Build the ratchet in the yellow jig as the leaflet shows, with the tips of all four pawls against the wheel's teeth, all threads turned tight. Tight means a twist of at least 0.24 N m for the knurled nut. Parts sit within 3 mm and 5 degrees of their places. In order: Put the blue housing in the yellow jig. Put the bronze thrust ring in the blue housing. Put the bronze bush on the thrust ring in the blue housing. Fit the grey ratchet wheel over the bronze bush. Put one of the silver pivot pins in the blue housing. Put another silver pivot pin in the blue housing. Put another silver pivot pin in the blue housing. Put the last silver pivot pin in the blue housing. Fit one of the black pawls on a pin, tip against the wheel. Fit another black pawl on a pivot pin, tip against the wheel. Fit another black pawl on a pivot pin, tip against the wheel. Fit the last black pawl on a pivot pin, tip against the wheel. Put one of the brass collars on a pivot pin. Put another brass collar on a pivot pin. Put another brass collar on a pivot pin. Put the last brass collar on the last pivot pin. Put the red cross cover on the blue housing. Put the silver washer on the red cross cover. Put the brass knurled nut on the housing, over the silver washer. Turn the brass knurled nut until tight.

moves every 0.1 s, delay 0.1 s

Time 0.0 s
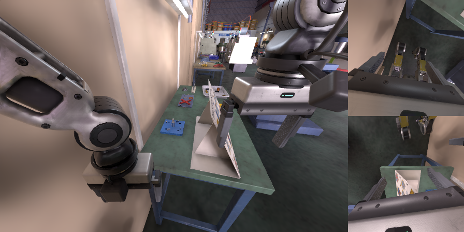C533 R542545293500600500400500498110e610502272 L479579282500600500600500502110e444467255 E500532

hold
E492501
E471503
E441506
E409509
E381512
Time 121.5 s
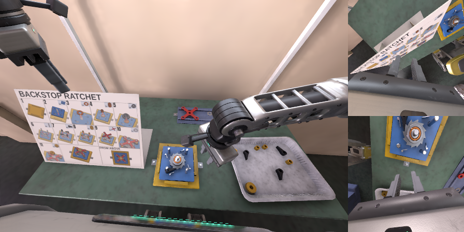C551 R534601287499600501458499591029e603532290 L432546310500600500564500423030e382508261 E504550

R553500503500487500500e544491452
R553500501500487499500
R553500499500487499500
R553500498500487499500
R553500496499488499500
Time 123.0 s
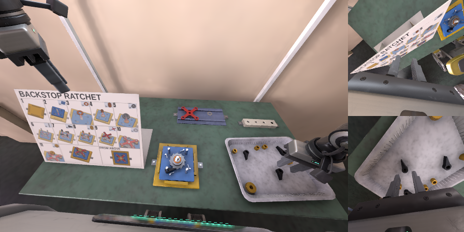C551 R607616283500600500411500546032e634531223 L432546310500600500564500423030e382508261 E504550

hold
hold
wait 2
R500506500
R500513500
R500516500501500499500
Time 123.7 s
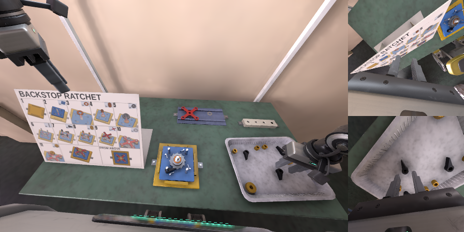C551 R607618283500600500411500545032e634531224 L432546310500600500564500423030e382508261 E504550

R500514499
R500508499
hold
hold
R500500500500500500468
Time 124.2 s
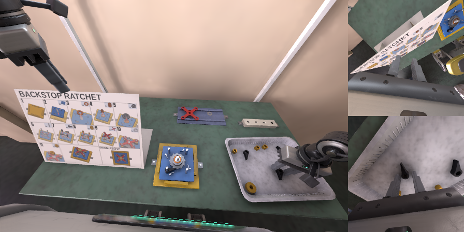C551 R607624283501600501411500545032e634532227 L432546310500600500564500423030e382508261 E504550

hold
hold
hold
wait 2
R500485501500501500500
R498470501500503500500
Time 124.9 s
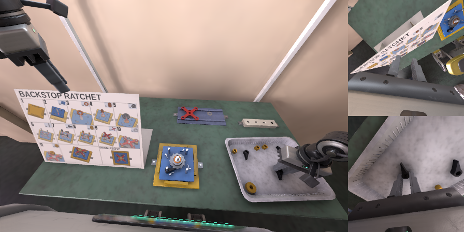C551 R607623283501600500411500545019e634532227 L432546310500600500564500423030e382508261 E504550

R490461502500508500500e498500487
R479459503500513500500e499501496
R466467506499516500500e501499513
R456478508499516500500
R450488509500516500500
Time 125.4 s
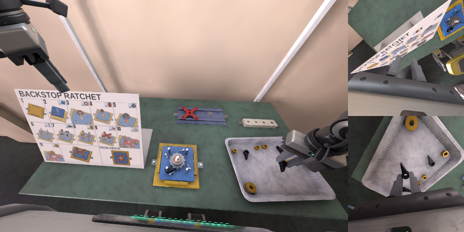C551 R596604285501600500422501563019e634531225 L432546310500600500564501423030e382508261 E504550

R447495508500517501500e497495552
R446499508500518501500e492495559
R446500509500518500500e486496562
R446500509500517500500e477498564
R446500509500517501500e471498561
